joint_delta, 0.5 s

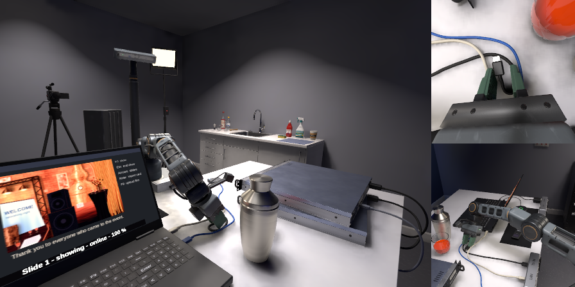R joints 65 70 30 34 86 75, 416 -529 952, 47 30 -83, 57 -82 2, 28. Torso joints 493. Camera 382 -1118 1293, 4 98 -18, 100 -3 3

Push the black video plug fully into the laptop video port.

R503496507501496500501
